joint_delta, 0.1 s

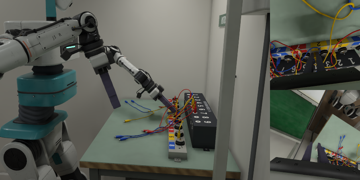R joints 59 75 -41 132 87 -93 33, 395 -288 1030, 32 12 -94, -34 94 0, 22. L joints 64 56 -92 100 23 -45 75, 607 292 830, 72 0 -69, 1 100 0, 11. Torso joints 378. Base. Camera 551 -1053 1251, -12 97 -22, 99 12 1

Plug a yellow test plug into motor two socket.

R504491498494498493501500 L498489489477529508483489 T499 B500500500
